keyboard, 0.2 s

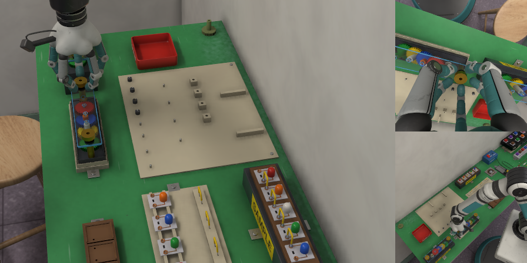R -244 819 1096, 0 100 0, 42 0 91, 37, tips 0 -26 146, 25 -8 147, 16 21 147, -16 22 147, -25 -8 147. Base. Camera 904, 1 66 75, 100 -1 0

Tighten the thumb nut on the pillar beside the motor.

> q23
